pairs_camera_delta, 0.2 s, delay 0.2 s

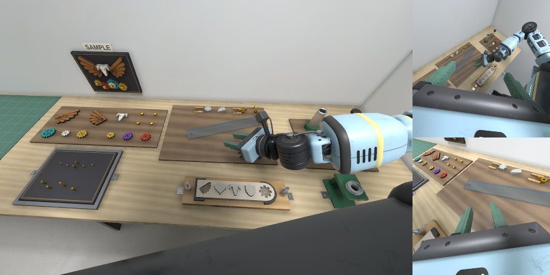R 88 8 566, -59 -12 80, 71 -55 44, 39. L -117 -157 134, 66 8 75, 53 66 -53, 110. Base. Head -11 51. Camera 534, 0 -63 -78

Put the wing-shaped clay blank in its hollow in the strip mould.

R: position x=-3 y=-59 z=+48 rotation rx=+0.5 ry=+15.7 rz=+19.6 | L: position x=+0 y=+0 z=+0 | base forward=+0 left=+0 turn_left=+0.0
